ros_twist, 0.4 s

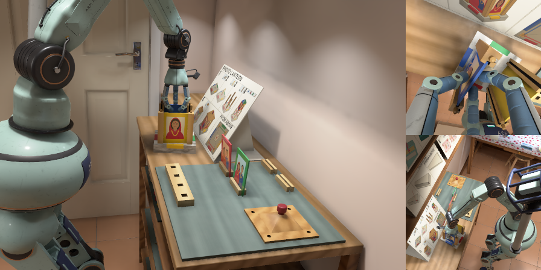R 388 252 134, 1 -3 -100, -17 -99 3, 20, tips 0 -18 146, 16 9 147, -16 9 147. Base. Camera 127 -1054 533, 26 90 -35, 97 -25 6

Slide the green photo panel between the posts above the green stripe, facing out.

twist: {linear: {x: 0.013, y: -0.047, z: 0.096}, angular: {x: 0.00, y: 0.00, z: -0.16}}
gripper: {position: 0.022}
thumb: {thumb_x: 0.000, thumb_y: -0.003, thumb_z: 0.000}
index: {index_x: 0.000, index_y: 0.000, index_z: 0.000}
middle: {middle_x: -0.002, middle_y: 0.002, middle_z: 0.002}
cmd_vel: {linear: {x: 0.000, y: 0.000}, angular: {z: 0.000}}
